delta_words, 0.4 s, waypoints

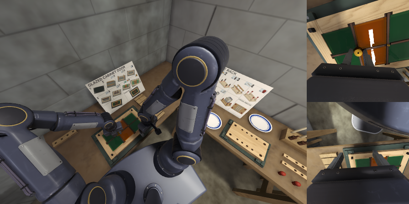R -30 634 240, 0 100 0, -71 0 -70, 91. L -259 732 244, 0 100 0, 90 0 44, 32. Base. Camera 768, 0 81 58, 100 0 0

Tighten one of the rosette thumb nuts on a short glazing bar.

R right 0 tipaway 0 L right 1 ccw 56 B500500500
